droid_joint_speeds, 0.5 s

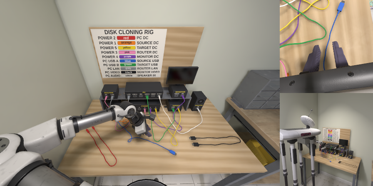R joints -86 99 98 133 -109 -54 39, 594 17 128, 11 -47 -87, -98 -22 -1, 28. Torso joints 667. Base. Camera 255 14 672, 78 13 -61, 16 -99 0

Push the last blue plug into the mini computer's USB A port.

[0.64, -0.09, 0.11, -0.07, 0.08, -0.16, 0.35, 0.75, -0.004, 0.000, 0.000, 0.000]
